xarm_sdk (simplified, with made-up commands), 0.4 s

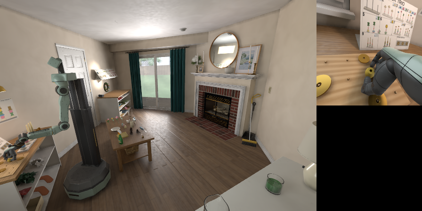R 505 -365 18, 33 -1 -94, -2 -100 0, 23, tips 22 27 129, 22 86 130, 8 53 89, -13 48 80. Base. Camera 1353 1292 853, -94 -16 -29, -15 99 -4
arm.set_servo_cartesian([505.0, -365.1, 17.6, 180.0, -19.2, -1.1])
arm.set_gripper_position(173)
arm.move_thumb(22.4, 26.5, 128.7)
arm.move_index(22.4, 85.6, 130.0)
arm.move_middle(7.9, 52.6, 89.5)
arm.move_ring(-13.3, 48.4, 79.7)
base.move(0.0, 0.0, 0.0)

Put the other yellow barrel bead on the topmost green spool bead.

arm.set_servo_cartesian([504.9, -364.9, 18.0, 180.0, -19.2, -1.1])
arm.set_gripper_position(113)
arm.move_thumb(22.4, 31.5, 128.7)
arm.move_index(23.5, 79.0, 130.6)
arm.move_middle(8.0, 52.9, 89.3)
arm.move_ring(-13.3, 48.4, 79.1)
